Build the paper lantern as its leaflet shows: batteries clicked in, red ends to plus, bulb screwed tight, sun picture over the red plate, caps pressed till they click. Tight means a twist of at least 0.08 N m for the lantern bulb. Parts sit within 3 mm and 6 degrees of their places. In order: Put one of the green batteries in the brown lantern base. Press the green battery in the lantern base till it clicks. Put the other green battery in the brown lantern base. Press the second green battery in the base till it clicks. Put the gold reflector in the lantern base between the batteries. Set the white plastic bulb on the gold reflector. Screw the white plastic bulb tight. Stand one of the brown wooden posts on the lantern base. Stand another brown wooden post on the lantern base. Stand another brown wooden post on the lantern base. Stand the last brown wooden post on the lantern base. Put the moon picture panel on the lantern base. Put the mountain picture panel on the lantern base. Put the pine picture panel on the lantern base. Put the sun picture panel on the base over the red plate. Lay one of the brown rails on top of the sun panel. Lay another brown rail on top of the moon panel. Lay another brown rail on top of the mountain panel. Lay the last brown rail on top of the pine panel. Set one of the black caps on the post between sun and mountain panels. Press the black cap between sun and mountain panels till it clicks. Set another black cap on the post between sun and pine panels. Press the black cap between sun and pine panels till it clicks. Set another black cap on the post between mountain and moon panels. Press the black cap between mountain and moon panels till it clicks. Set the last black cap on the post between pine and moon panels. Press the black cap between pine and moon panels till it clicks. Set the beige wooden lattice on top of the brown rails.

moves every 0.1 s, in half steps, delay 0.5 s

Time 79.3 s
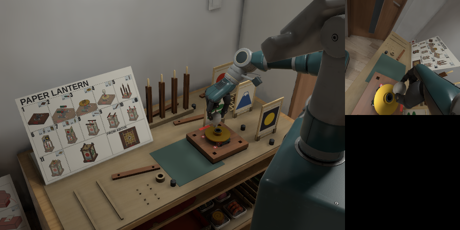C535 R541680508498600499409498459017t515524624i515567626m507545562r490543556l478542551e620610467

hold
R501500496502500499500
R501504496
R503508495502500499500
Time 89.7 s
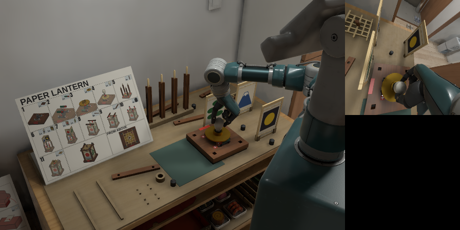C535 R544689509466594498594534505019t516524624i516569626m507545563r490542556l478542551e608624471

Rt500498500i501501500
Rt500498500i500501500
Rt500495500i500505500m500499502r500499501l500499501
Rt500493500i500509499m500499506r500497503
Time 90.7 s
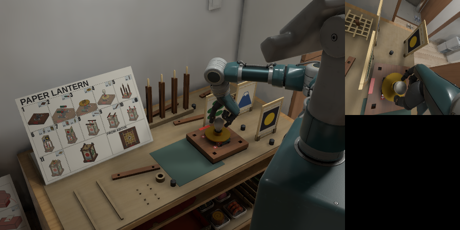C535 R544689509466594498594534505030t516516625i516579626m507544567r490540558l478541552e608624471

R497498505501398502500r500500502
R496498506501388502500r500500502
R495496504500386500500
R494498500500386500500
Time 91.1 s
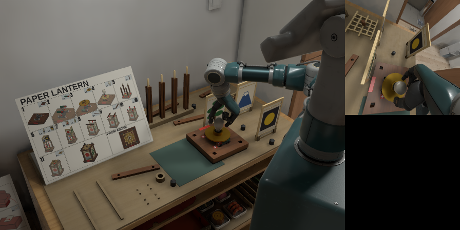C535 R544689509467594494593534517032t515514625i515580625m506544573r490540563l478539558e609624471

R493498498501386502500
R493498498501386502500
R492498496501386502500
R494498496501388502500
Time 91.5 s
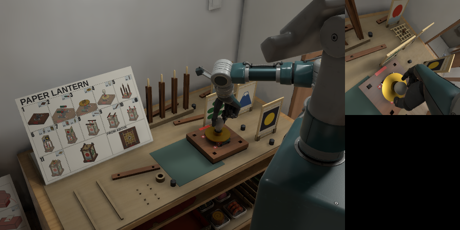C535 R544689510480594472556534575032t515514625i515579625m506543574r490540565l479539560e613619470

R496498493501390502500
R496498493501390502500
R495498491501390502500
R497498491500388500500
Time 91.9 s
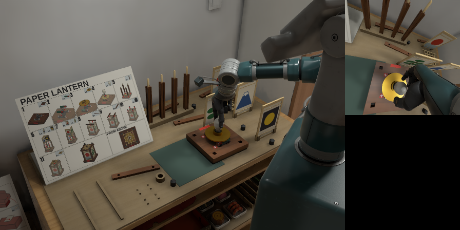C535 R543689510508594466480535592032t515514625i515579625m506543574r490540566l479539560e617614469

R499498490500386500500
R502498489500386500500
R503498491500386500500e473524509
R503498491498386501500
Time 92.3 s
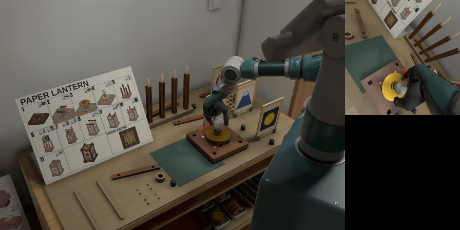C535 R543689509531594483419535547032t515514625i515579625m506543574r490540566l479539560e618614468

R504498492498384501500
R506500494500384500500
R509500495500386500500
R507498496500406500500
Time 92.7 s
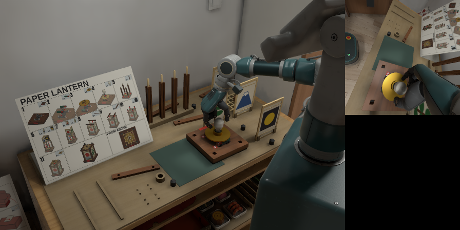C535 R543689509534593511411536471032t515514625i515579625m506543574r490540566l479539560e614618470

R505498496500430500500
R503498497502458499500
hold
hold
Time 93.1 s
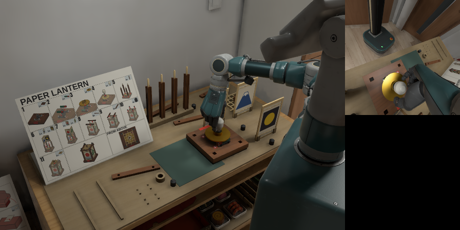C535 R543689509514594532464535413032t515514625i515579625m506543574r490540566l479539560e608623471

Rt500502500i499499500
Rt500505500i499495500
Rt500505500i500495500
Rt500505500i500495500
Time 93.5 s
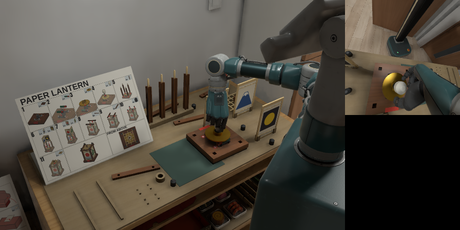C535 R543688508499594535506535407032t515514625i515579625m506543574r490540566l479539560e606625472

Rt500504500i500495500
Rt500504500i500495500
Rt500504500i500495500
Rt500505500i500501500
Rt500503499i500497499
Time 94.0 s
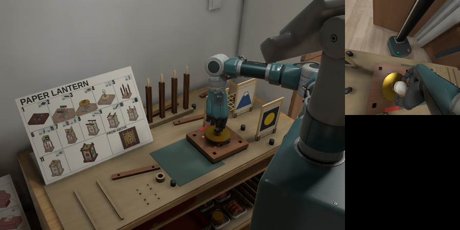C535 R543689508499594535506535407026t515518625i515575625m506543574r490540566l479539560e606625472

Rt501510498i502489498m500500498r500501498l500500498
Rt501516496i502481496m500500497r500500497l501500497
Rt502519495i503479495m500500497r500500497
Rt501520494i502479494m500500497r500500497l501501497
R499498498500518500500m500500497r500500497
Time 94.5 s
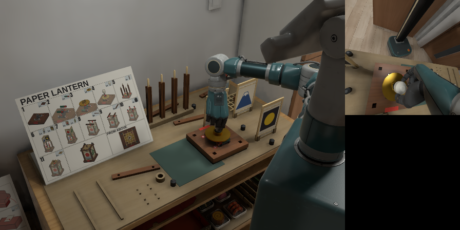C535 R543688508499594535505535407020t515523625i515573625m506543574r490540566l479539560e606625472

R497498499500540500500m500500497r500500497l500500498
R496498499502568499500m500500497r500501497l500500498
R496498499502590499500
R496498501502602499500m500500497r500501497l500501498
R497498503502604499500
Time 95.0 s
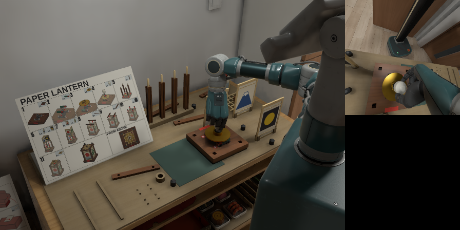C535 R543689508499594535505535406018t515524624i515570625m506543570r490540562l479539556e605625472

R497498503503604501500
R499498504503606501500m500501498r500501499l500501499
R499498504502606499500
R502498506502606499500
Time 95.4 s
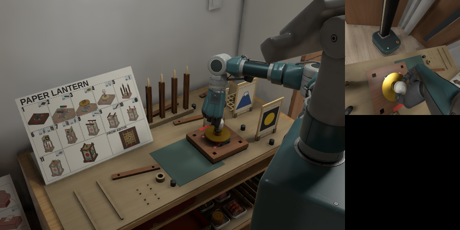C535 R543689509515594531462535414018t515524624i514570625m506543566r490541559l479540553e607624471

R502498506502604499500
R503498503500604500500
R505498503500606500500
R505498503499606498500
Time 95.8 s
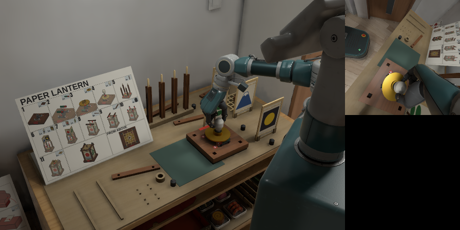C535 R543689509533594512413535466018t515524624i514570625m506544564r490541557l478541552e613620470

R506498500499606498500
R506498500499606498500
R508498499499606498500m500501500r499501499
R508498497499606498500
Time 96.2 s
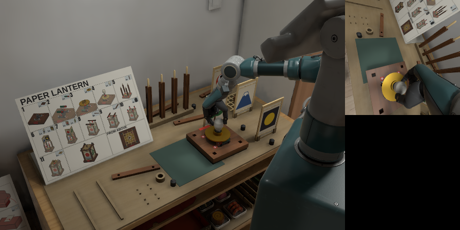C535 R543689510531594486414534538018t515524624i514570625m506544563r490542556l478541551e618614468

R507498496500606500500
R506498494500606500500e480518509
R504498494499606498500
R504498492499604498500
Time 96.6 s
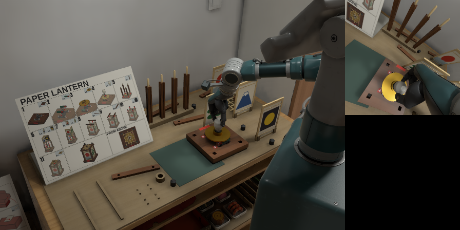C535 R543689510512594468466534588018t515524624i514570625m506544563r490542556l478541551e619613468

R504498492500604500500
R503500491500604500500
R501498491500588500500
R502498493498566501500
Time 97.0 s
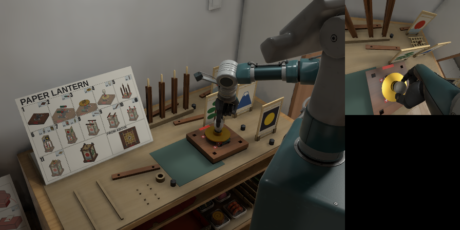C535 R544689509485594469538534586018t515524624i514570625m506545563r489543556l478541551e616616469

R501498496498538501500
hold
hold
Rt502517496i503483496
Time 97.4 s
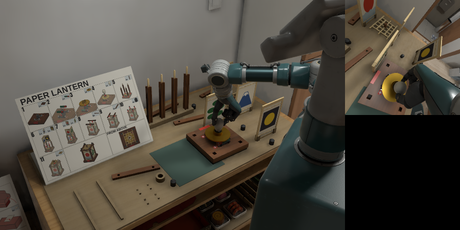C535 R544689509468594489588534534018t514524624i514570625m506545563r489543556l478541551e611622471

Rt501507499i501493499
Rt500499500i500501500
Rt500499500
Rt500499500i500501500
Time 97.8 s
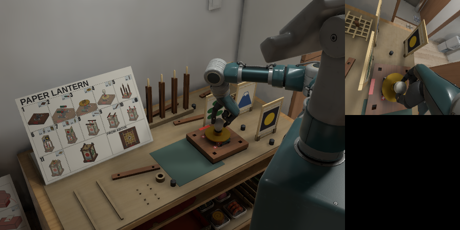C535 R544689509466594499594534504018t514524624i514570625m506545563r489543556l478541551e608624471

Rt500498500i500501500
Rt500495500i500504500m500500501r500500501
Rt500492500i500508500m500499505r500499502l500499504
Rt501494500i501506500m500500506r500498506l500499503
Rm500500506r500499504l501498506
Rm500500505l501499504
R501498497500482500500m500499505r500500502l501499504
R500498500500456500500
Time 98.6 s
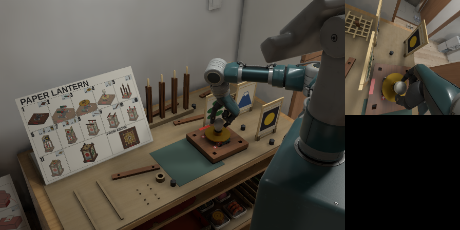C535 R544689509466594499594534505026t514519624i514575625m506545563r490543556l478541551e608624471

R499500503500426500500r500500502
R497498505501402502500r500500502
R497498503501390502500r500500502
R496498501500386500500r500500502
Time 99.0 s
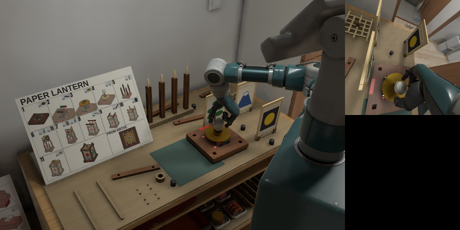C535 R544689509466594499594534506033t515515624i515580625m506545571r490541561l478539558e608624471

R494498502502384499500
R494498500501386502500r500499501
R495498497500386500500
R492498496500386500500
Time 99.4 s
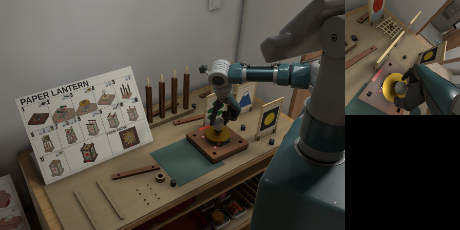C535 R543689509472594479574535558032t515514624i515580625m506544574r490541564l479539559e612621470

R492498494501388502500
R494498494501390502500
R497498492501390502500
R497498492501390502500
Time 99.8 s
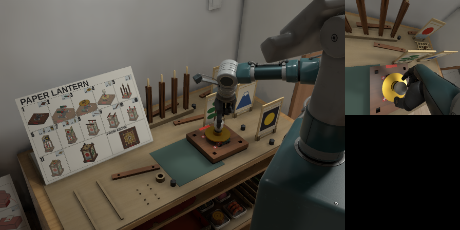C535 R543689510503594465494535594032t515514624i515580625m506544574r490540566l479539559e617614469

R497498492500390500500
R499498490500388500500
R501500489500386500500
R502500489501384502500e475522508
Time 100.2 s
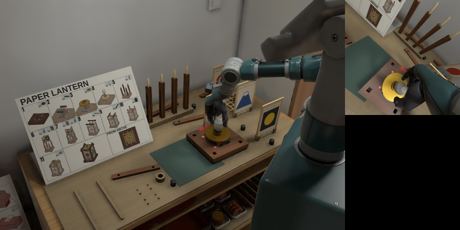C535 R543689509525594476434535566032t515514624i515580625m506544574r490540566l479539559e618613468

R503498491501384502500
R506498492500386500500
R506500492500386500500
R507498496500386500500
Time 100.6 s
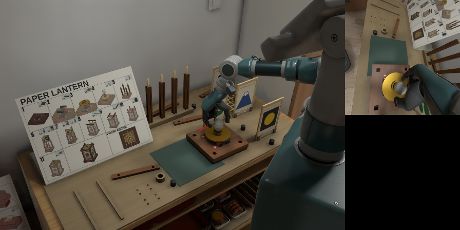C535 R543689509536593502407536495032t515514624i515580625m506544574r490540566l479539559e616617469

R508498497500400500500
R505498496500422500500
R503498497502452499500
hold
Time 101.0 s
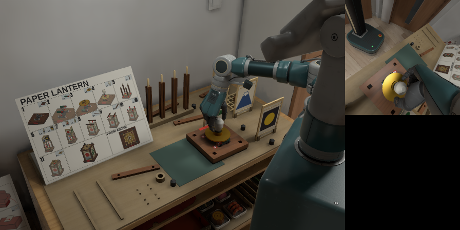C535 R543689508522594528442535426032t515514624i515580625m506544574r490540566l479539559e610622471

hold
R501500497499500498500
Rt500505500i500495500
R501498497
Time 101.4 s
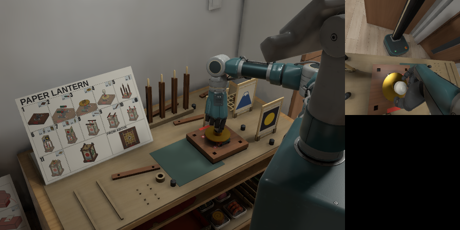C535 R543689508500594535501535406032t515514624i515580625m506544574r490540566l479539559e606625472

Rt500505500i500495500
Rt500504500i500495500
Rt500504500i500495500
Rt500504500i500495500
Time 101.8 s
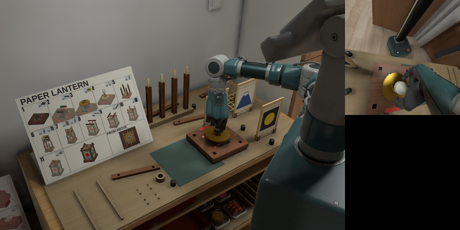C535 R543689508499594535505535406032t515515624i515580625m506544574r490540566l479539559e606625472

Rt500504500i499500500
Rt500501500i500498500
Rt501508498i501490498m500500499r500500499l500500499
Rt501515497i502482496m500500497r500500497l501500497
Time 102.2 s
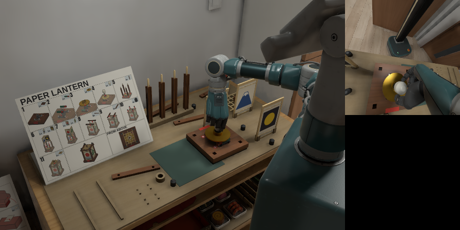C535 R543689508499594535505535406023t515521624i515573625m506544574r490540566l479539559e605625472

Rt502519495i503479494
Rt501518495m500500497r500500497l501501497
R499498498500514500500t502520495i503479494m500500497r500500497
R497498499501536502500t501520495m500500497l500500498
R497498499503562501500m500500497r500500497l500500498
R496498499502586499500
R494498502502600499500m500500497r500501497l500501498
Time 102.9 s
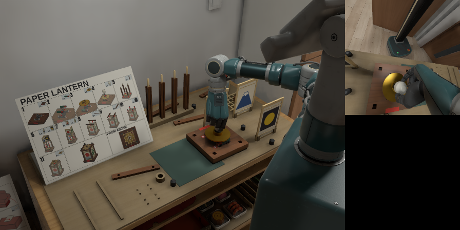C535 R543689508499594535505535406018t515524624i515570625m506544571r490540563l479539557e605625472

R495498504502604499500
R497498503503604501500t503519495m500500497r500501498l500501498
R497498505503606501500
R499498504500606500500
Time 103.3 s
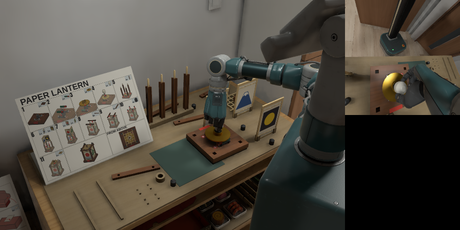C535 R543689508508594534481535408018t514524624i516570625m506544568r490540560l479539554e607625472

R502498506500604500500m500501499r500501499l500501499
R502498506502604499500
R503498503502604499500
R505498503502606499500t501520494r499502499
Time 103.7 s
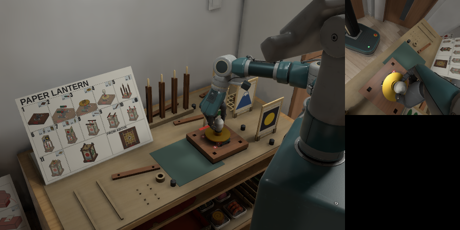C535 R543689509530593520423536447018t515524624i516570625m506544564r490541557l478541552e611622470

R505498503500606500500
R507498502500606500500
R506498500499606498500
R506498500499606498500
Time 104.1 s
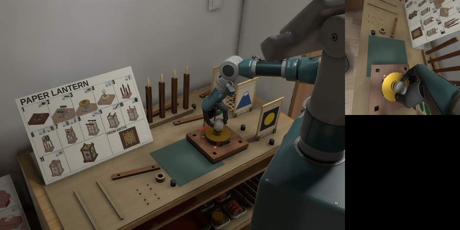C535 R543689509535594493408535518019t516524624i516570625m506545563r490542556l478542551e616616469

R508498497500604500500
R507498496500604500500
R507498496499606498500e480520509
R506498494499606498500e477526508
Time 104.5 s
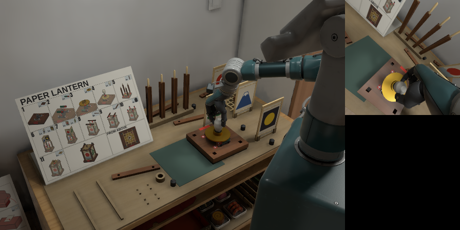C535 R543689510519594472447534578018t516524624i516570625m506545563r490543555l478542550e619613468

R504498492500606500500e475526508
R506500492498606501500
R503498491498604501500
R501498491499590498500
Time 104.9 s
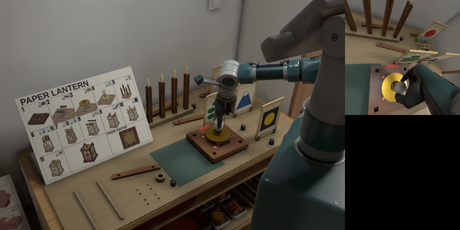C535 R544689510493594467517534592018t516524624i516570625m506545563r489543555l478542550e617615469

R502498493499570498500
R501498496500544500500
hold
R501498497
